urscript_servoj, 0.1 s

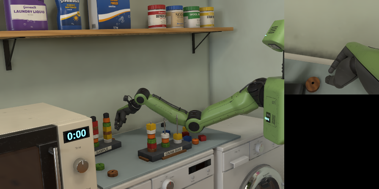R joints 53 31 68 -82 61, 692 -487 78, 42 9 -90, 32 -95 5, 2, tips 15 34 124, 16 58 126, 7 44 74, -10 40 65. Torso joints 571. Base. Camera 785 1086 508, -14 -98 -17, -99 15 -5
servoj([0.9241, 0.5345, 1.1902, -1.4283, 1.0673])
rq_move(249)
set_thumb([0.015, 0.034, 0.124])
set_index([0.016, 0.058, 0.126])
set_middle([0.007, 0.044, 0.074])
set_ring([-0.010, 0.040, 0.065])
set_torso([0.571])
set_base([0.000, 0.000, 0.0000])

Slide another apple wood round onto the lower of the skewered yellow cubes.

servoj([0.9216, 0.5343, 1.1915, -1.4271, 1.0689])
rq_move(254)
set_thumb([0.015, 0.040, 0.124])
set_index([0.016, 0.053, 0.126])
set_ring([-0.010, 0.040, 0.066])
set_base([0.000, 0.000, 0.0002])
